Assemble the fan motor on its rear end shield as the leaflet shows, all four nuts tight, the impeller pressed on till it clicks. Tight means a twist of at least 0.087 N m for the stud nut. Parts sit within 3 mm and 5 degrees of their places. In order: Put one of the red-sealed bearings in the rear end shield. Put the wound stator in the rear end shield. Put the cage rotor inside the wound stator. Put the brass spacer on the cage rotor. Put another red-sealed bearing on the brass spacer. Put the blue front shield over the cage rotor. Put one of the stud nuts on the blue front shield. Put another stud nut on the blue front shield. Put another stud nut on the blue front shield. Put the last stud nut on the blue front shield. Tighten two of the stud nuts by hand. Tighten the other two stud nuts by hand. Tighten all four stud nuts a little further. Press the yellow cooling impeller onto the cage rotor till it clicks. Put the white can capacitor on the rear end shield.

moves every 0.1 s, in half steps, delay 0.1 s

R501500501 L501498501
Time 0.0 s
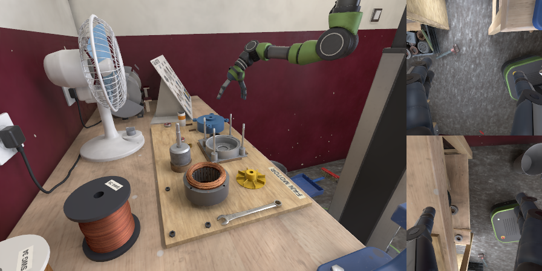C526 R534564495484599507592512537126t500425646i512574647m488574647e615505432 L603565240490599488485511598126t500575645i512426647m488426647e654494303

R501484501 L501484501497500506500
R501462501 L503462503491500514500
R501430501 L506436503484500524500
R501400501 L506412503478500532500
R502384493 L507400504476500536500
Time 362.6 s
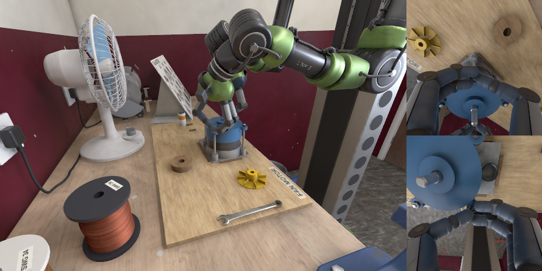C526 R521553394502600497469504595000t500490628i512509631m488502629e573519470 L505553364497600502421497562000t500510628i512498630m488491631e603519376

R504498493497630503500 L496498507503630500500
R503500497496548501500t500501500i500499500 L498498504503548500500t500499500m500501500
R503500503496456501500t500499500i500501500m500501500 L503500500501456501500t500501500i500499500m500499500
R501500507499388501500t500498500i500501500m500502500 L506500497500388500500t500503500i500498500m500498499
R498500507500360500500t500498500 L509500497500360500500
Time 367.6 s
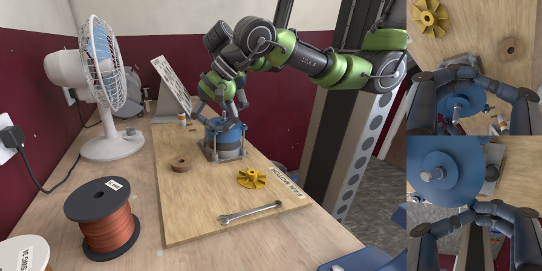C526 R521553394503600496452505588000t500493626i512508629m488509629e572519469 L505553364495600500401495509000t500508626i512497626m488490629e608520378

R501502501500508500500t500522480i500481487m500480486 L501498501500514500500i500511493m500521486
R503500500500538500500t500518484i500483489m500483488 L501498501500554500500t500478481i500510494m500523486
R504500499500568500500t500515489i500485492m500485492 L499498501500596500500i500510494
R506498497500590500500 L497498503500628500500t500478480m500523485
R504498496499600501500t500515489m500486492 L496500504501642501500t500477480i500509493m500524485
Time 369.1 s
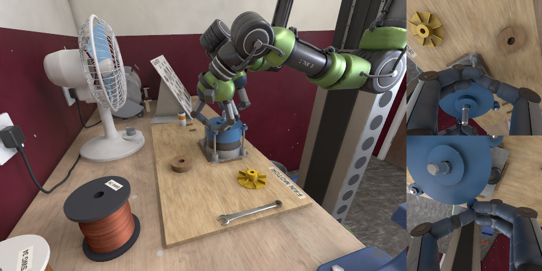C526 R521552394503600497433504574000t500494627i512507630m488507631e570518468 L505553364497600501403497524000t500511628i512499628m488490630e605520377

R503504500501534499500t500508495i500493496 L499500501499534501500
R506502500501592499500t500505497i500495498m500495497 L497500503499592499500t500494497i500504498m500505497
R509502497500628500500t500505498 L494498503500628500500t500484488i500512492m500512491
R507500496499642501500t500505497i500495498m500494497 L493498504501642501500t500477480i500518486m500518486
R506500494499646501500t500506497 L494496506501646501500t500481485i500514490m500517488
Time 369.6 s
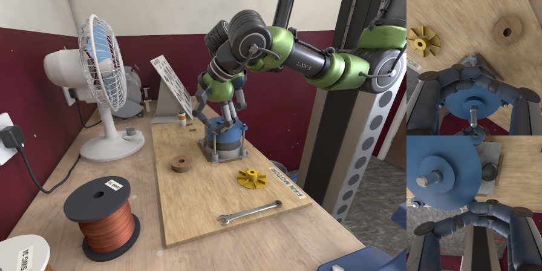C526 R521553394502600497469504595000t500497625i512503628m488503628e573519470 L505554364497600502421497561000t500509627i512501627m488492630e603519376

R504500493499630501500i500495498 L497494506504632502500t500485490i500508495m500514492
R504500496497548503500t500503499i500498499m500497498 L499494501504550502500t500495498i500501500m500506498
R504502502497456503500t500496502i500503501m500503501 L503496497503456500500t500501500i500497501m500500501
R501502507499388501500t500491504i500507503m500507502 L504496496500388500500t500503500i500496501m500498500
R500502508499360499500m500507502 L509498497500362500500t500501500i500497500
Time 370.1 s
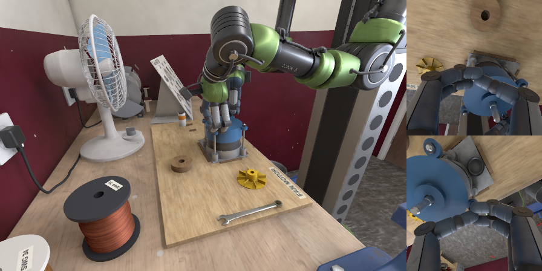C526 R522553393500600496509504599000t500497626i512504628m488504629e580521475 L504553365498600504451496587000t500509627i512502627m488491631e593516372

R497502506497350497500t500492504i500506502 L508498500499354501500t500498500m500499499
R496502504497358497500t500500504i500498502m500496501 L507500499500360503500t500499503i500495504m500505500
R497502503497402497500t500507497i500494498m500491496 L503500500498404504500t500503502m500505500
R500504500500458497500t500516487i500485491m500484489 L503500500498462504500i500497503m500502500
R503504500501532499500t500522480i500481486m500480485 L500500500499534501500t500498498i500502499m500503497
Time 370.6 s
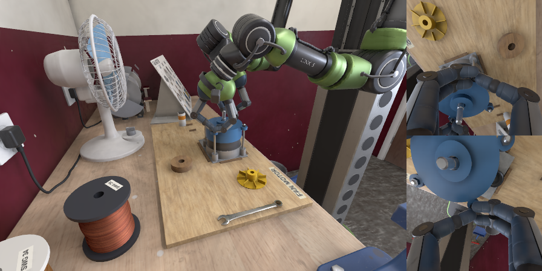C526 R521552394504600496426505567000t500495627i512504629m488504630e568517466 L505553364496600501401496514000t500511629i512497630m488491632e607520378

R504502499501592499500t500519483i500483488m500483488 L496500501500592500500t500496498
R506500497500628500500t500515488i500485491m500485491 L494498503500628500500
R503498503499476501500t500515488i500485491 L504498502500476500500t500498500
Rm500485491
Rt500515488i500487492m500486491
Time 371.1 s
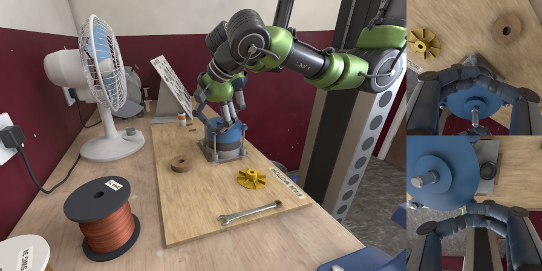C526 R521553394502600498452503588000t500502622i512498625m488500626e573519470 L505554364498600501413498549000t500510628i512499629m488492631e602519375

Rt500509495i500493497m500491496
Rt500505498i500497499m500494498 L504498502500492503500
Rt500501501i500500501m500498500 Lm500504498
Rt500497503i500503502m500501501
Rt500496504i500504503m500502502 Lt500499500m500503498
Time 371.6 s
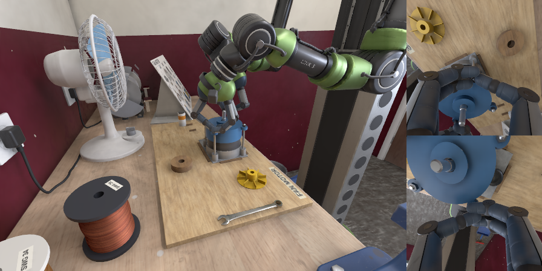C526 R521553394503600497434505575000t500500625i512499627m488501629e569518467 L505553364496600501403495525000t500510628i512499629m488492631e607520377

Rt500495503i500505502m500503501 Lm500501499
Rt500490504i500510503m500507501 Lt500501500i500499500m500499500
Rt500485504i500514503m500512501 Lt500502500i500498500m500498500
Rt500485505i500515503m500512502 Lt500503500i500496500m500496500
Rt500488504m500508501 Lt500504500i500495500m500495500
R501504501t500491503i500508501m500504500 Lt500507501i500489501m500495500
Rt500497501i500503501 Lt500507501i500490501
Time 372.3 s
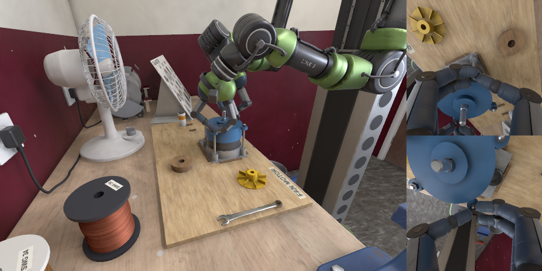C526 R521553394503600497434505575009t500487629i512512630m488513631e569518467 L505553364496600501403496525003t500512628i512495629m488488631e607520377

Ri500501500 Lt500503501
L501498501t500499501
Lm500500499
R501498501499496499500 L501498501499496501500
R503498500499490499500 L501496501500492503500
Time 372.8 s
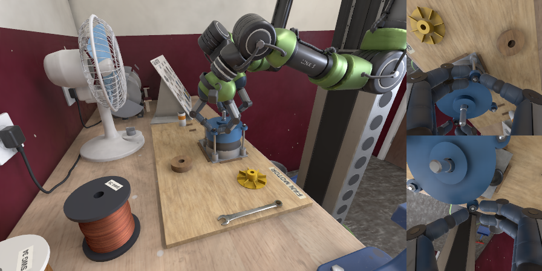C526 R521553394503600497434505575015t500483630i512516631m488515630e569518467 L505553364496600501403496525014t500516630i512486630m488485631e607520377

R501498501499486499500 L501496501501488504500
R501498501499486499500 L501498501500486503500
R501498501499486499500 L501498501500484503500
R501498501500484500500 L503498503500484500500
R501500501500484500500 L503498503500484500500
